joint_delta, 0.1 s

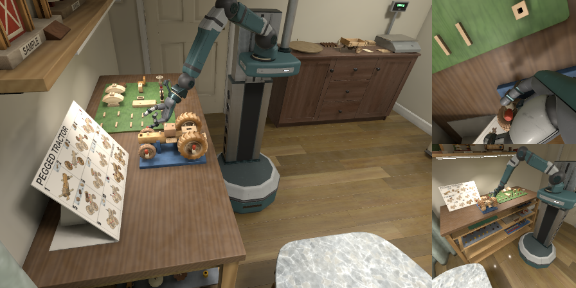R joints 60 54 94 -17 -171, 404 -624 952, 42 -90 -8, 8 12 -99, 22, tips 16 24 125, 21 89 126, 6 34 78. Torso joints 716. Base. Camera 1428 -541 1560, -79 17 -59, 19 98 4

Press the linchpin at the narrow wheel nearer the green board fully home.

R500530488481500501t500500500i500500500m500501499 B500500500
